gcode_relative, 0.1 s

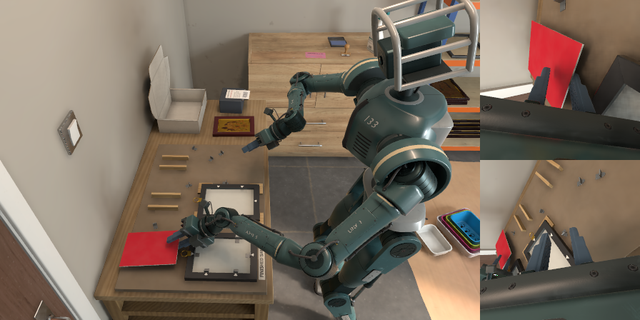R 463 -145 999, 77 -3 -63, -43 -75 -50, 30. L 692 202 898, 82 3 -57, -57 -2 -82, 31. Base. Camera 443 871 1870, 4 -74 -67, -100 -3 -2

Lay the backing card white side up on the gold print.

T1 G91 G1 X5.3 Y-19.5 Z6.3 A-4.8 B-0.2 C4.1 S30.4
T2 G91 G1 X-1.0 Y-0.1 Z5.3 A0.1 B-2.2 C0.0 S25.3
